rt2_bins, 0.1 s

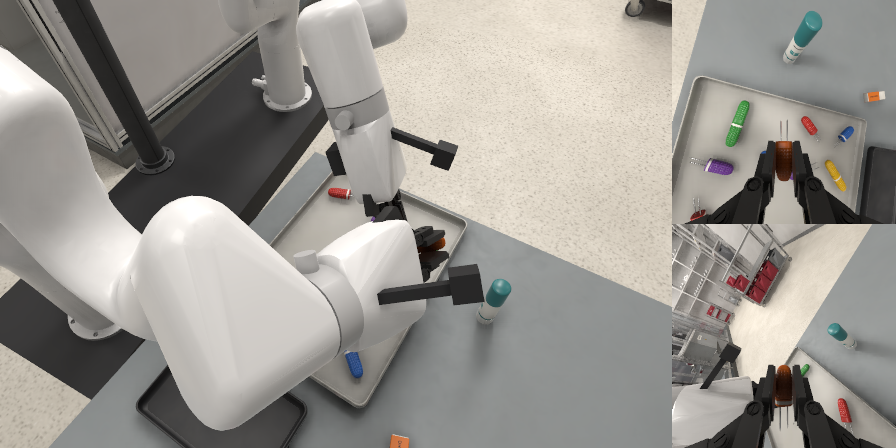R 571 -174 1058, 31 85 -42, 47 -52 -72, 17. L 501 -82 968, 43 -22 -87, 10 -95 29, 17. Camera 613 -440 1465, -29 51 -81, 89 45 -3

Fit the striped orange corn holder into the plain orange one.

0 129 131 127 137 133 122 254 126 130 136 114 133 129 254
